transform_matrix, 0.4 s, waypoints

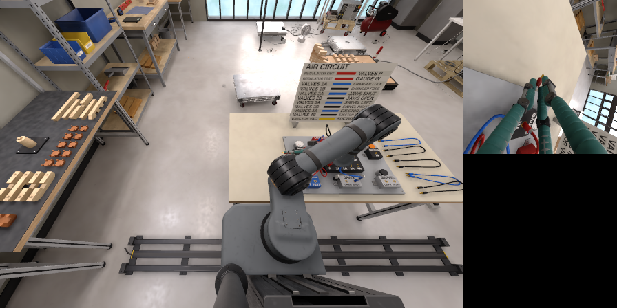R 515 -172 65, 52 46 -72, 6 82 57, 15. Base. Head 0 57. Camera 10 169 841, 54 0 -84, 0 -100 0
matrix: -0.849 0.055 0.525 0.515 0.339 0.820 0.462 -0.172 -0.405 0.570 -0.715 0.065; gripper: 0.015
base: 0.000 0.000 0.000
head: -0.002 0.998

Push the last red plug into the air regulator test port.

matrix: -0.890 0.049 0.454 0.501 0.221 0.916 0.335 -0.181 -0.399 0.398 -0.826 0.217; gripper: 0.000
